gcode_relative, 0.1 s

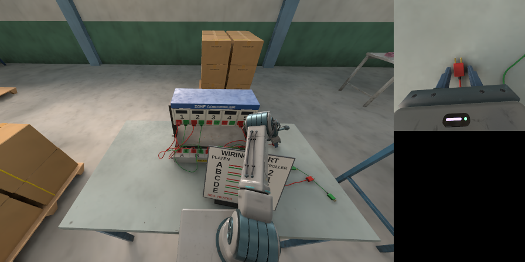R 638 -416 16, 4 -48 -87, -100 -9 0, 40. Base. Camera 5 151 767, 71 1 -70, 1 -100 0

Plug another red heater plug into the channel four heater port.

G91 G1 X-0.1 Y0.0 Z-0.6 A0.0 B0.0 C0.0 S0.0
